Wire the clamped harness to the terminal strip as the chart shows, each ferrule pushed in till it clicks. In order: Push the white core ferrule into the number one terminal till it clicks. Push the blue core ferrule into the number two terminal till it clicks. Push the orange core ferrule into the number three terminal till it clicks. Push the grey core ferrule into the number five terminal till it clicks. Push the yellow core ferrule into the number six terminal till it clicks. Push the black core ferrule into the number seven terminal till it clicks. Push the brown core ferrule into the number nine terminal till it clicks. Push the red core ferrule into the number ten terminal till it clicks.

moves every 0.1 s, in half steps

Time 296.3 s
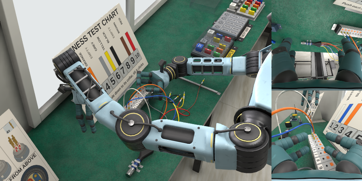C544 R507758515425501434434500575034t519475609i519525610m481525610r481475610e618738529 L469737465534594496534492594112t519566631i519434631m481434631r481566631e501692410

R572484555517498483500
R571480540526496477500
R565480526528494472500
R561482516531494469500
R557484512533494468500
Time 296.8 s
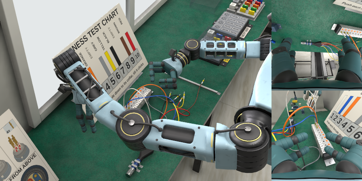C544 R520755522429526435432498574034t519475609i519525610m481525610r481475610e632728541 L469737465534594496534492594112t519566631i519434631m481434631r481566631e501692410

R554490509533494468500
R551494506533492468500
R548500506533492468500
R547506507534494466500
R544512507534494466500
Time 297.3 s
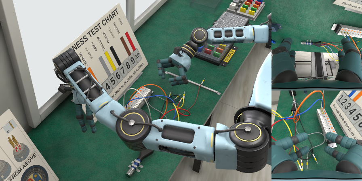C544 R530756524441556442429498570034t519475609i519525610m481525610r481475610e638715549 L469737465534594496534492594112t519566631i519434631m481434631r481566631e501692410

R544518507534494466500e497456523
R541522507534494466500
R541526507534494466500
R540528509534494466500
R540530509534494466500
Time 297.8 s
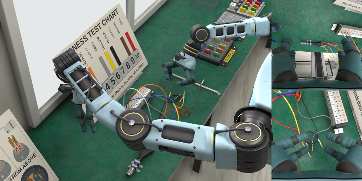C544 R539761526459580456425498567034t519475609i519525610m481525610r481475610e638708553 L469737465534594496534492594112t519566631i519434631m481434631r481566631e501692410

R541530507534494466500
R538528507533496468500
R527520504524496476500
hold
hold
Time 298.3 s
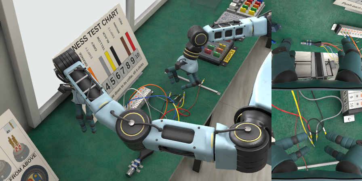C544 R545766528475592470424500565034t519475609i519525610m481525610r481475610e635708553 L469737465534594496534492594112t519566631i519434631m481434631r481566631e501692410

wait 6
R501498496
hold
hold
R501500499
hold
R503502500501502499500t500506500i500495500m500495499r500505500
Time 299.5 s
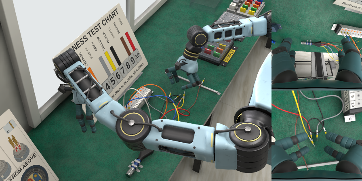C544 R545766528475592470423500564034t519475609i519525610m481525610r481475610e634708553 L469737465534594496534492594112t519566631i519434631m481434631r481566631e501692410

R507510504510506490500t500512500i500488500m500489499r500512500
R514522511523510480500t500512500m500489499
R517530517530514473500t500502499i500496498m500496498r500504498
R520534520534516469500t500507495i500488492m500487492r500512492
R521536521534518466500t500502499i500496498m500497499r500503498
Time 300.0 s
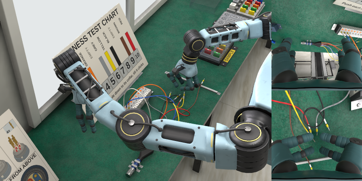C544 R548772531488598487429501570007t519488607i519511606m481511606r481489606e630710553 L469737465534594496534492594112t519566631i519434631m481434631r481566631e501692410

R521538521534516466500t500508495i500489493m500490493r500511493
R516540513527514473500t500500503i500501504m500501504r500499504
R507540504521510482500t500503499i500495499m500495499r500505499
R501538496t500497504i500504505m500503505r500496505
R499534493t500498502m500503503
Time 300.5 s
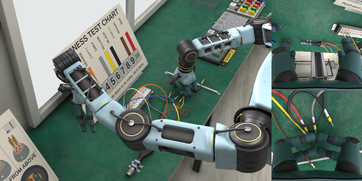C544 R550780533502600502435500576001t519490608i519508607m481508607r481492607e623714551 L469737465534594496534492594112t519566631i519434631m481434631r481566631e501692410

R500522494
Rr500498501
R501506499
Ri500502501
hold
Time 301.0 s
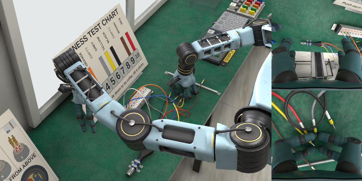C544 R550782533502600503435499576004t519490608i519510608m481511609r481489609e622715550 L469737465534594496534492594112t519566631i519434631m481434631r481566631e501692410

hold
Rt500504501i500496501m500495500r500505500
hold
Rt500504501m500495500r500505500
Rt500503501i500496501m500496500r500504500
Rt500501499i500497498m500496497r500504497
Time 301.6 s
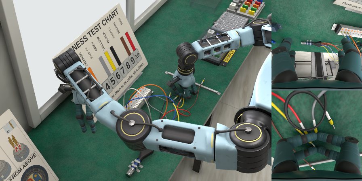C544 R550782533502600503435499576000t519494608i519507608m481507609r481493609e622715550 L469737465534594496534492594112t519566631i519434631m481434631r481566631e501692410

hold
Rt500502499i500497498m500495497r500505497
Rt500502500
hold
hold
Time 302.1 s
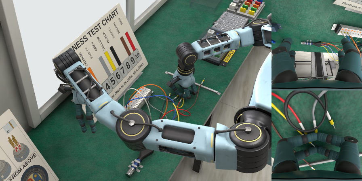C544 R550782533502600503435499576000t519495607i519506607m481506609r481494609e622715550 L469737465534594496534492594112t519566631i519434631m481434631r481566631e501692410

R501502499
R501500499
R509492494
R521478490
R535472479
